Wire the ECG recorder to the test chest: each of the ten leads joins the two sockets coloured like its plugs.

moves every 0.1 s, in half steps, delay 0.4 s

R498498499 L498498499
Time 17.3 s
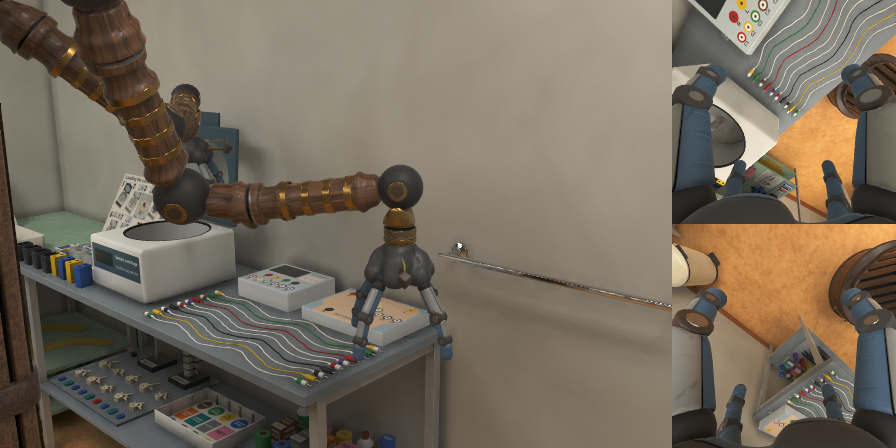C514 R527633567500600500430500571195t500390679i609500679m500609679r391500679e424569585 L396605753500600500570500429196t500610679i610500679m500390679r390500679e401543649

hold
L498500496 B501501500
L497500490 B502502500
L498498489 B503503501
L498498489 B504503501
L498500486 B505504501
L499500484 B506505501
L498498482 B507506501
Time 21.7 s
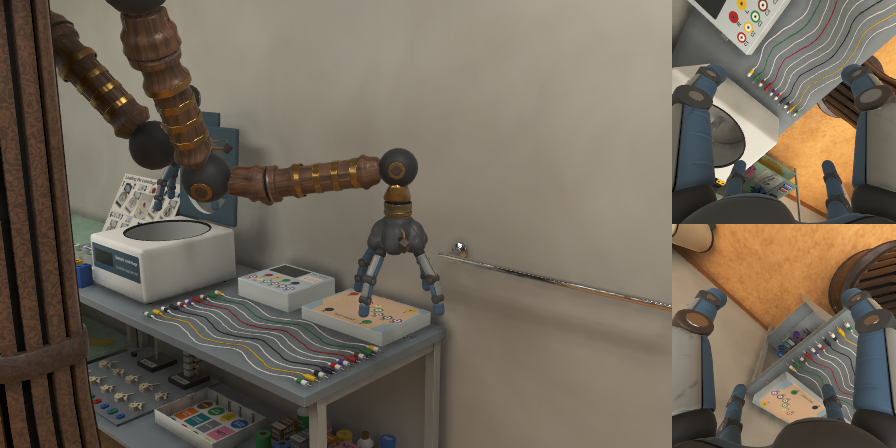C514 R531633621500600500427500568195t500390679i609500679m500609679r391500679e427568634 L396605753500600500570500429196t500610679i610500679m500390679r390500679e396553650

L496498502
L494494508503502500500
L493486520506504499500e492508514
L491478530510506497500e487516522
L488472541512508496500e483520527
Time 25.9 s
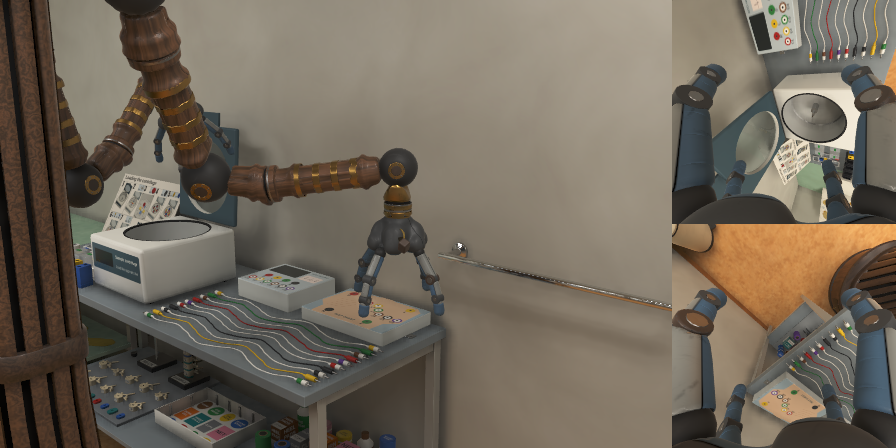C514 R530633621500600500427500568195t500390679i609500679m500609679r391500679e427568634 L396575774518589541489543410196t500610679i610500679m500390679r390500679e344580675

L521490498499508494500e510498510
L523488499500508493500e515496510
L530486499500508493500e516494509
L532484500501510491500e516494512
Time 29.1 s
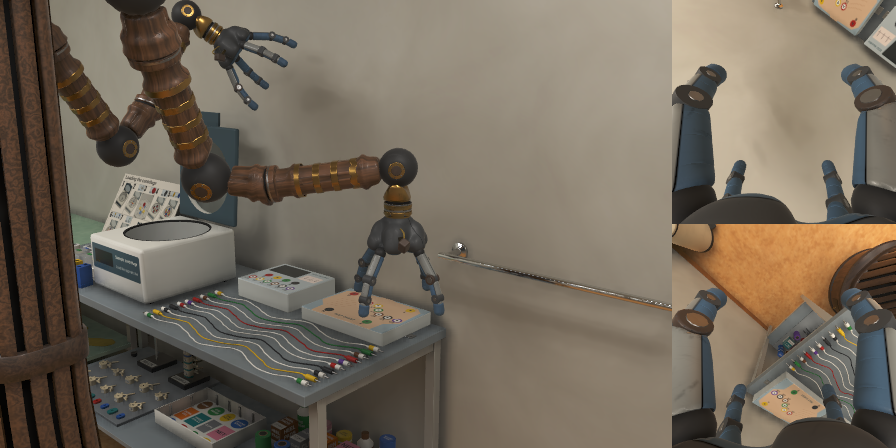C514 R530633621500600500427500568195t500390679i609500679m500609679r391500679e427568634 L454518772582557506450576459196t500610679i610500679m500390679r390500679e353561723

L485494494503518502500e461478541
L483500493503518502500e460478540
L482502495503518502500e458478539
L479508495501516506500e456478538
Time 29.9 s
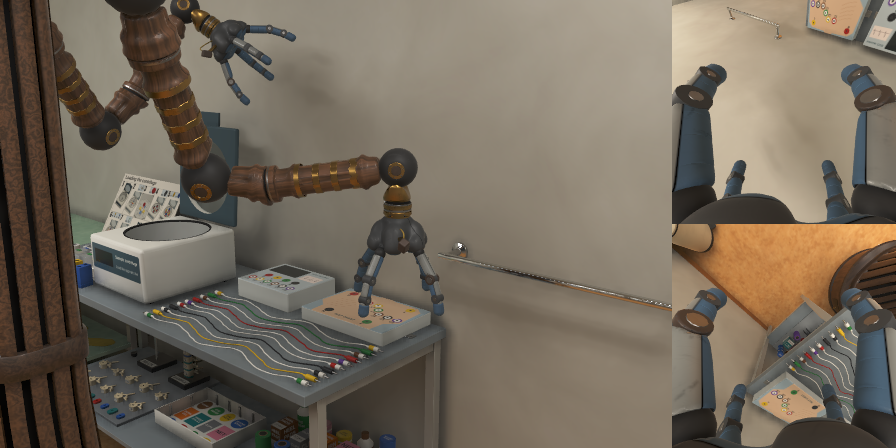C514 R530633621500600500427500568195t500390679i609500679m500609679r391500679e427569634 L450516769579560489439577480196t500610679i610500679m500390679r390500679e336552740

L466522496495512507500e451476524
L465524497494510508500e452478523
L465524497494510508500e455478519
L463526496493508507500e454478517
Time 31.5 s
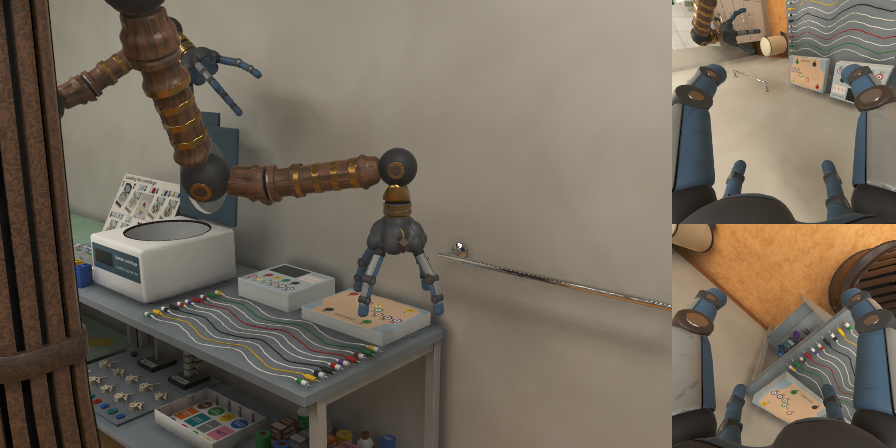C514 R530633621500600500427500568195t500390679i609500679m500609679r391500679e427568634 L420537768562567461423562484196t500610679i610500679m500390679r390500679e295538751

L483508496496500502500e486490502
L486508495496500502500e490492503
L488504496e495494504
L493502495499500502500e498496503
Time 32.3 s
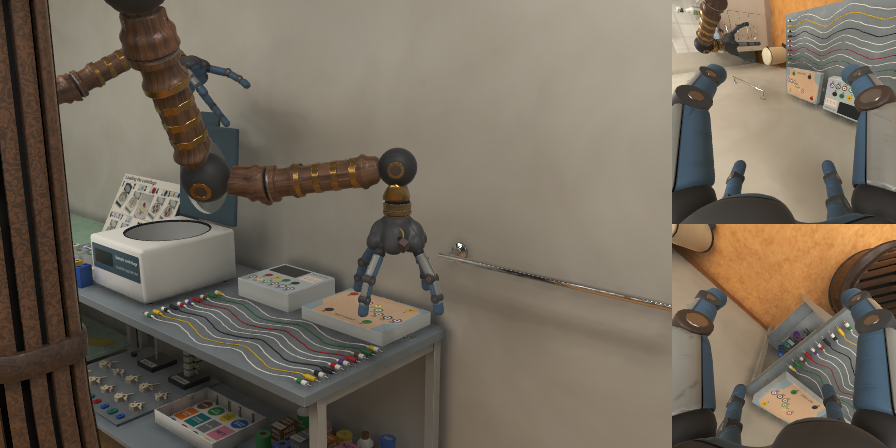C514 R530633621500600500427500568195t500390679i609500679m500609679r391500679e427569634 L412542768560567456421558480196t500610679i610500679m500390679r390500679e287535750

hold
hold
hold
L502498494
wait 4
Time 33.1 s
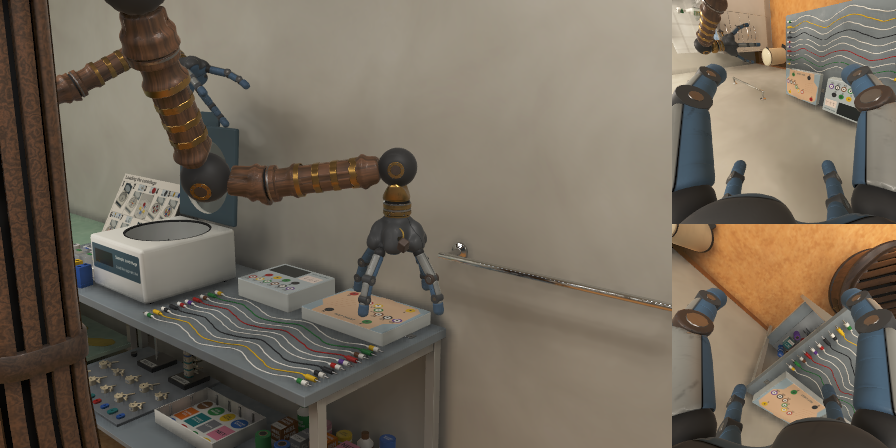C514 R530633621500600500427500568195t500390679i609500679m500609679r391500679e427568634 L412542768559567456420557480196t500610679i610500679m500390679r390500679e287535750

R501498498
R506496499501500498500
R509492501502502497500 L501498496
R512490504502502497500e509498501
R515488506502502497500e511500498
R518486505503502495500e513498499
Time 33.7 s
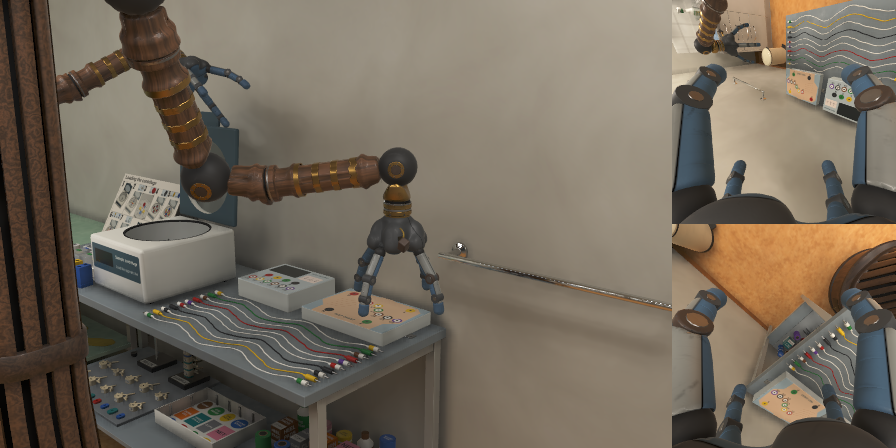C514 R531633621500600500427500568195t500390679i609500679m500609679r391500679e427568634 L412542767559567456420557480196t500610679i610500679m500390679r390500679e287535750

R523482509505502493500e514496500
R526478511505504493500e516496499
R530474514506504492500e517496500
R532472513506504492500e517496500
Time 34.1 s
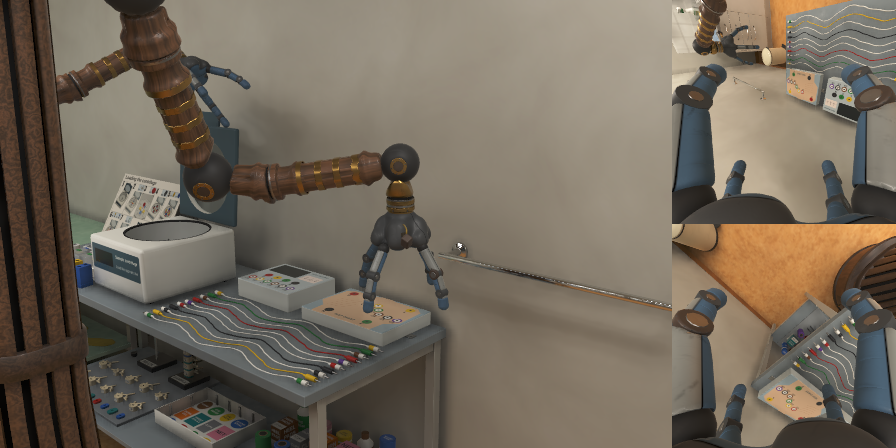C514 R534630623503600502428501570195t500390679i609500679m500609679r391500679e429568634 L412542767559567456421557480196t500610679i610500679m500390679r390500679e287535750

R534468514507504490500e520496499
R537466516508506489500e518496498
R539462518508506489500e521496498
R541460519508506489500e525496496
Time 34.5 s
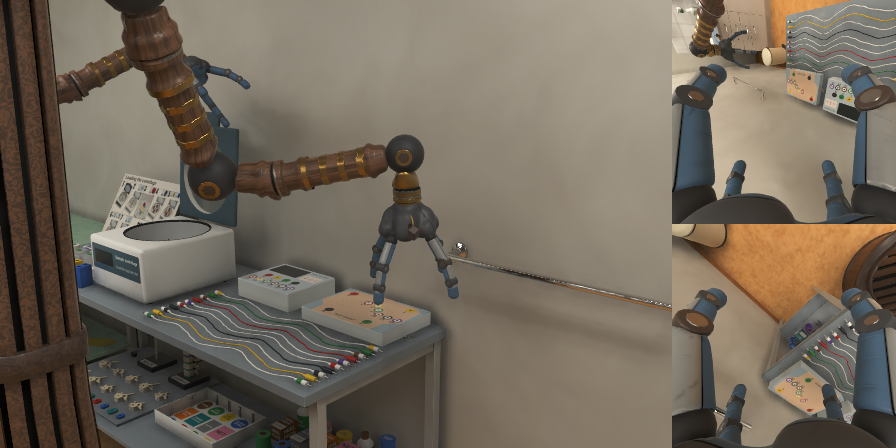C514 R541625627508600505430502572195t500390679i609500679m500609679r391500679e432568633 L412542767559567456421557480196t500610679i610500679m500390679r390500679e287535750

R542456520510504490500e525496496
R544452521511504488500e526496494
R544450521512506486500e525496493
R544448521512506486500e525496493
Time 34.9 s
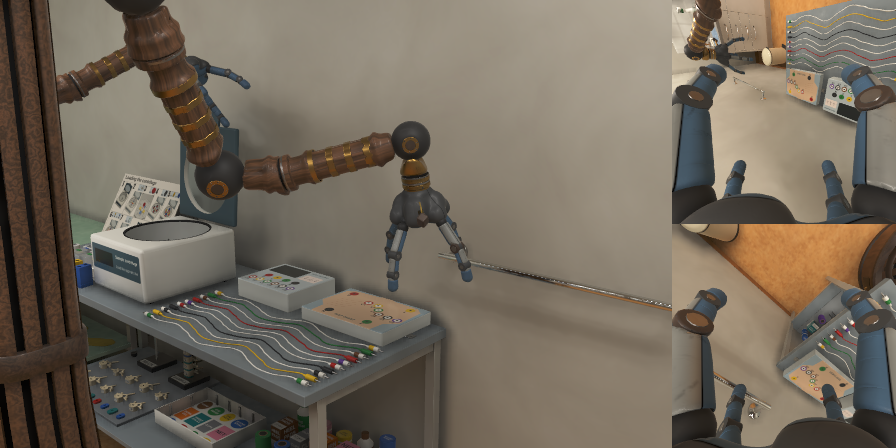C514 R550616632516598510434503575195t500390679i609500679m500609679r391500679e436567633 L412542767559567456421557480196t500610679i610500679m500390679r390500679e287535750

R544444521512506486500e526494491
R543442523512504486500e527494490
R542440524512504486500e528496488
R540440526514504488500e529496486
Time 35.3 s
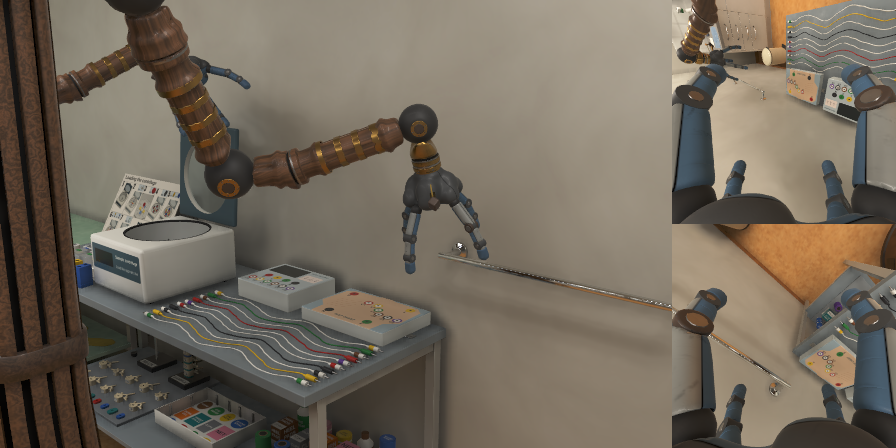C514 R560605637525595517437503578195t500390679i609500679m500609679r391500679e442566631 L412542767559567456421557480196t500610679i610500679m500390679r390500679e287535750

R538438526514504488500e530494485
R536436525514504488500e529494484
R533434526514504488500e530496482
R530434526514502488500e530496482
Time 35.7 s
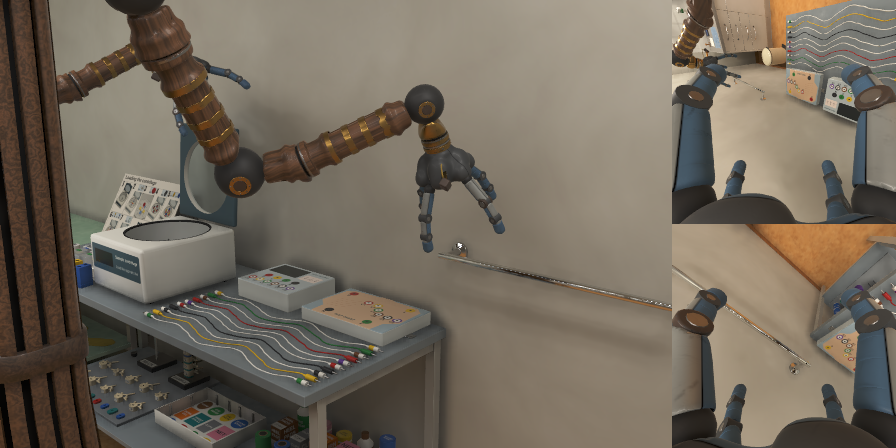C514 R570592644535591524440502580195t500390679i609500679m500609679r391500679e448565628 L412542767559567456421557480196t500610679i610500679m500390679r390500679e287535750

R526436526514502490500e529496479
R523438526514502490500e529494476
R519440528516502492500e527496475
R515444528515500493500e527496475
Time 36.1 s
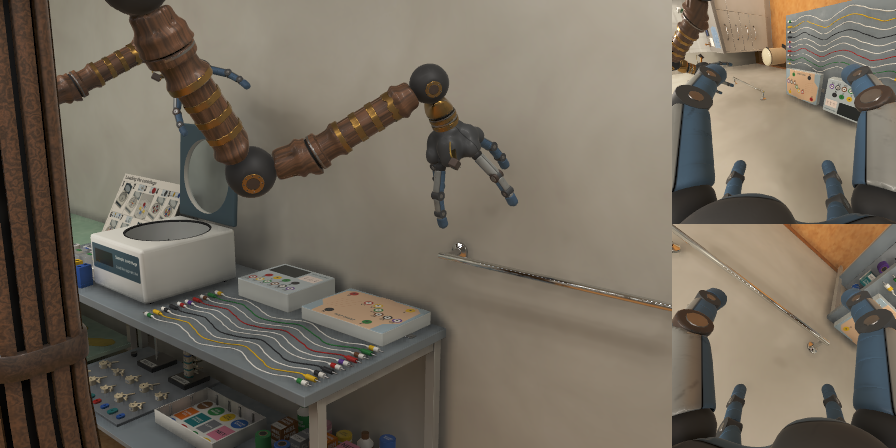C514 R578578651543585531442500582195t500390679i609500679m500609679r391500679e454564625 L412542767559567456421557480196t500610679i610500679m500390679r390500679e287535750

R510446527515498493500e526496474
R506448529515498493500e525496471
R501452530513498495500e525496468
R496458529514498498500e525496468
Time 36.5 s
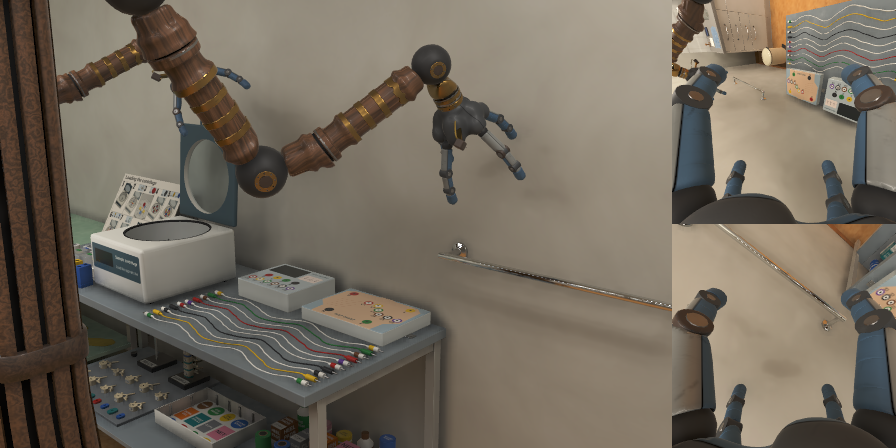C514 R582565658548579538444495582195t500390679i609500679m500609679r391500679e460563619 L412542767559567456421557480196t500610679i610500679m500390679r390500679e287535750

R492464529513498499500e525496468
R488470528512496501500e523496467
R485474528510494502500e521496466
R482476526512496504500e520496465
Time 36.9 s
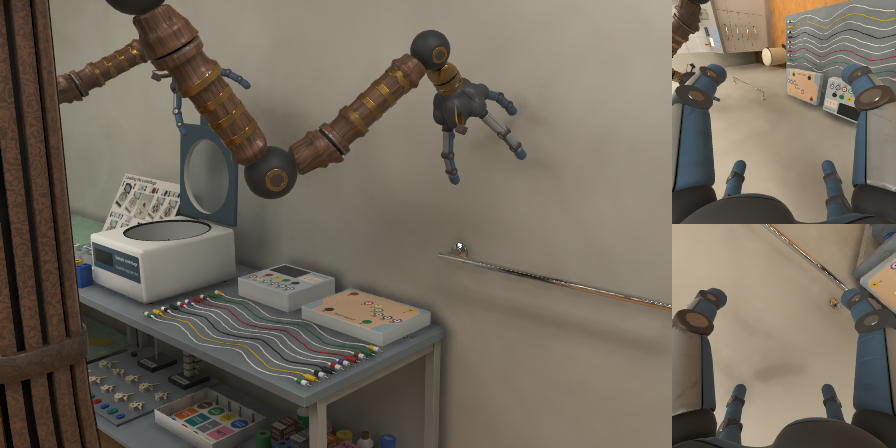C514 R583554665550573546443489581195t500390679i609500679m500609679r391500679e465563612 L412542767559567456421557480196t500610679i610500679m500390679r390500679e287535750

R484474523513496502500e521494463
R490462518513496499500e525490464
R499444512514498498500e533484464
R505430506516498494500e539480462
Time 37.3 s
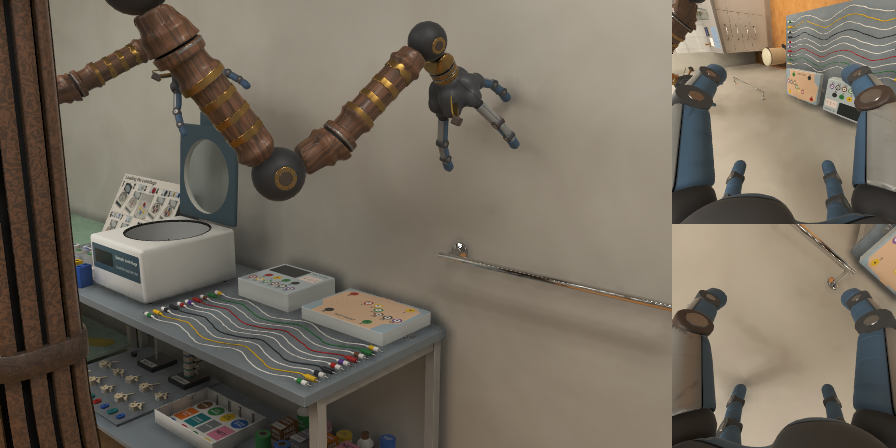C514 R580548672548571552441481579195t500390679i609500679m500609679r391500679e469562605 L412542767559567456420557480196t500610679i610500679m500390679r390500679e287535750

R510422500517498493500e539478459
R508418496516498492500e540474457
R505422493516498492500e538472453
R500430493515498493500e535474451
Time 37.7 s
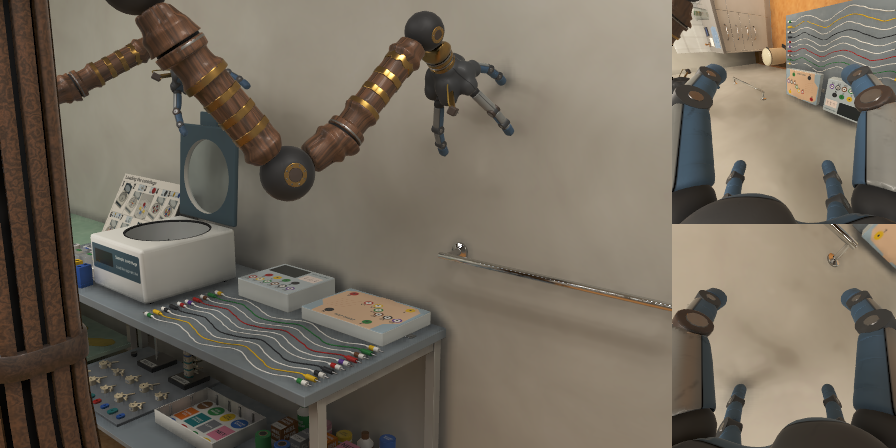C514 R579537676548564560440475576195t500390679i609500679m500609679r391500679e476560596 L412542767559567456421557480196t500610679i610500679m500390679r390500679e287535750

R497436490513498495500e531474449
R492444490512498496500e530474447
R491452489511496498500e525474447
R486462488510496500500e522474445
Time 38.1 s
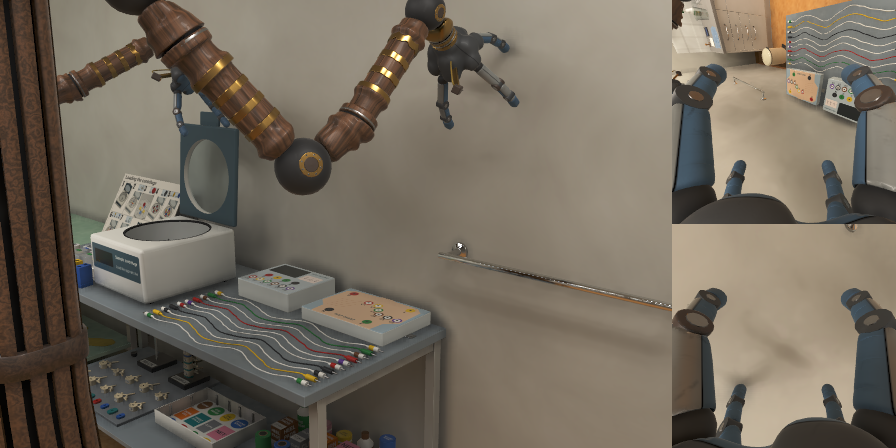C514 R581520676551554566438470572195t500390679i609500679m500609679r391500679e483555586 L413542767559567456420557480196t500610679i610500679m500390679r390500679e287535750

R485470487510496502500e519474442
R486478485511496505500e516472443
R487486484510498510500e513472443
R488494482511500515500e511472442
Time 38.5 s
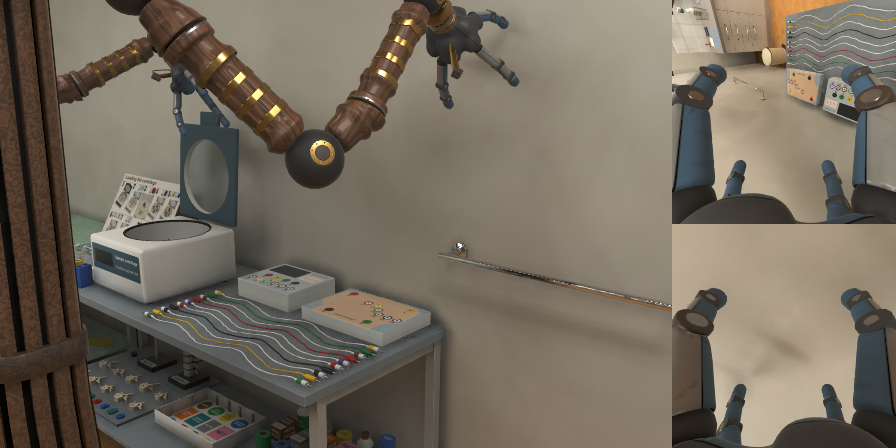C514 R579509674551548571436466569195t500390679i609500679m500609679r391500679e489549573 L413542767559567456420557480196t500610679i610500679m500390679r390500679e287535750

R489500480513500519500e510470441
R493506478514502522500e507470441
R496510475513504524500e505470445
R497514473513504526500e502472445
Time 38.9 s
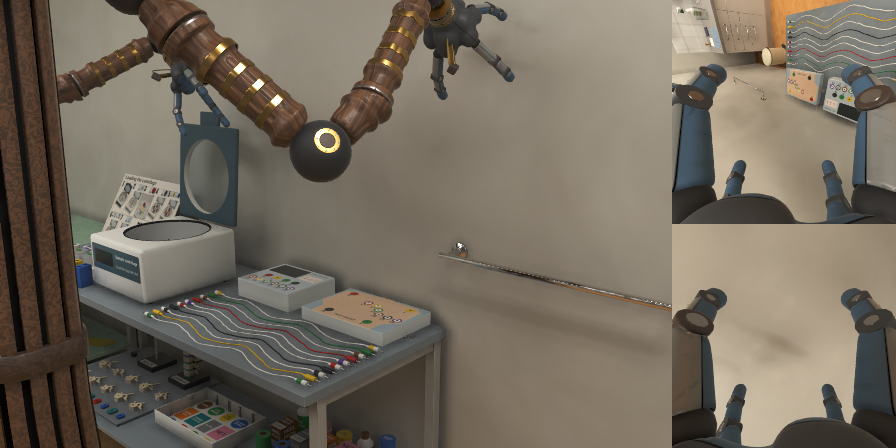C514 R576506672547546575439456565195t500390679i609500679m500609679r391500679e491544560 L413542767559567456420557480196t500610679i610500679m500390679r390500679e287535750

R496516470513504526500e499472446
R496518468513506526500e496472446
R497520466512508528500e495472448
R498520464512508528500e495472452
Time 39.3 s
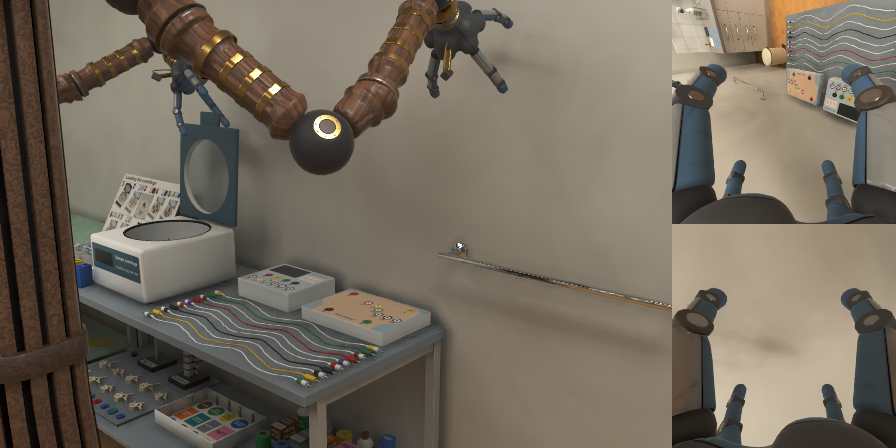C514 R575509667542546579450439562195t500390679i609500679m500609679r391500679e491538547 L413542767559567456420557480196t500610679i610500679m500390679r390500679e287535750

R498520464510508527500e493474454
R498522462509510526500e491474457
R498524462509510526500e490476459
R498520462510510524500e490476461
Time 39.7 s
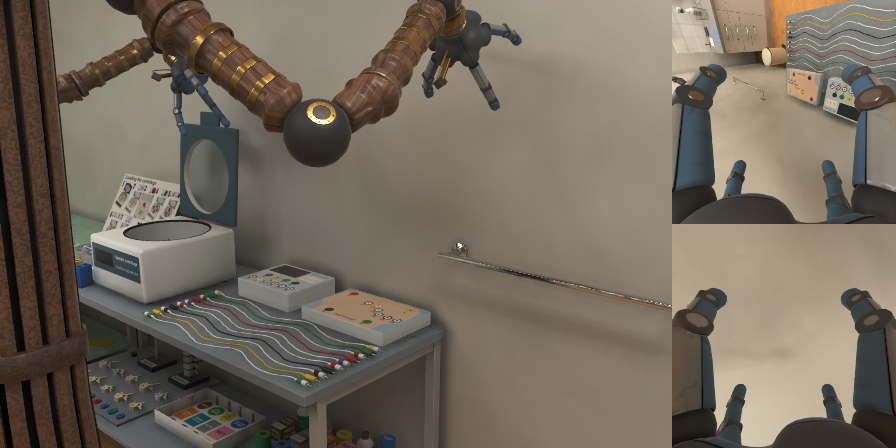C514 R575514660537546581469424557195t500390679i609500679m500609679r391500679e489533535 L413542767559567456420557480196t500610679i610500679m500390679r390500679e287535750

R498522462508510523500e490480466
R499520463507510522500e490480469
R497520466508510520500e489480470
R497518466506508519500e490482473
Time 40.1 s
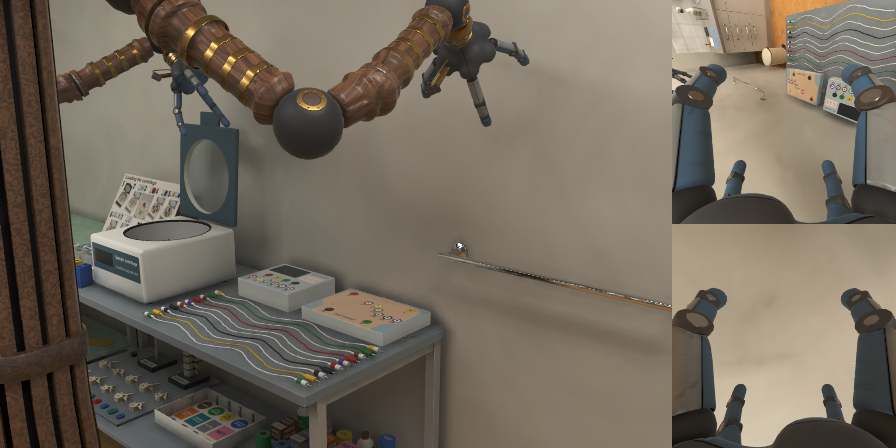C514 R575519652534547581489416553195t500390679i609500679m500609679r391500679e486528524 L413542767559567456420557480196t500610679i610500679m500390679r390500679e287535750

R499516467506508519500e490484476
R496516470506508516500e492484477
R497514473505508513500e492486480
R497512476505508513500e495488487
